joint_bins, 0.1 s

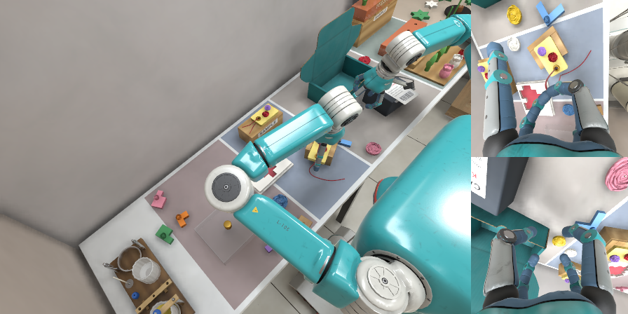R joints 75 75 -48 135 89 -93 3, 387 -251 125, 30 2 -95, 26 96 10, 56, tips 0 -35 123, 34 0 123, 0 34 123, -34 0 123. L joints 97 35 -57 119 -90 93 -44, 356 9 168, 23 -21 -95, -84 -54 -9, 0, tips 0 4 113, 85 0 118, 0 -6 113, -85 0 117. Torso joints 364. Base. Camera 110 453 822, 48 -30 -82, -67 -74 -12

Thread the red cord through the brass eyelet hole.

128 128 128 128 128 128 128 113 128 128 128 128 128 128 128 128 128 128 128 128 125 128 126 130 125 126 129 0 128 128 128 128 128 128 128 128 128 128 128 128 128 128 128 128
